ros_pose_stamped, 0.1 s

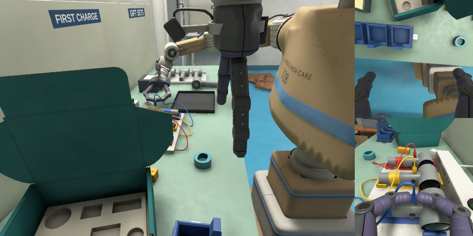R 518 -256 89, 12 90 -42, 99 -12 2, 6, tips 0 -12 130, 0 11 132. L 319 240 273, 0 0 -100, 0 -100 0, 126, tips 0 75 146, 0 -74 147. Base. Camera 377 517 419, 6 -88 -47, -100 -4 -5
right_pose: {position: {x: 0.5182, y: -0.2565, z: 0.0891}, orientation: {x: -0.626, y: -0.562, z: -0.411, w: 0.351}}
right_gripper: {position: 0.0060}
right_thumb: {thumb_x: 0.0000, thumb_y: -0.0116, thumb_z: 0.1304}
right_index: {index_x: 0.0000, index_y: 0.0109, index_z: 0.1316}
left_pose: {position: {x: 0.3188, y: 0.2396, z: 0.2731}, orientation: {x: -1.000, y: 0.000, z: 0.001, w: 0.001}}
left_gripper: {position: 0.1261}
left_thumb: {thumb_x: 0.0000, thumb_y: 0.0746, thumb_z: 0.1460}
left_index: {index_x: 0.0000, index_y: -0.0740, index_z: 0.1466}
base: {forward: 0.0000, left: 0.0000, turn_left: 0.000}

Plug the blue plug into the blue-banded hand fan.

right_pose: {position: {x: 0.5184, y: -0.2565, z: 0.0878}, orientation: {x: -0.623, y: -0.563, z: -0.410, w: 0.355}}
right_gripper: {position: 0.0000}
right_thumb: {thumb_x: 0.0000, thumb_y: -0.0014, thumb_z: 0.1242}
right_index: {index_x: 0.0000, index_y: -0.0060, index_z: 0.1206}
left_pose: {position: {x: 0.3189, y: 0.2396, z: 0.2730}, orientation: {x: -1.000, y: 0.000, z: 0.001, w: 0.001}}
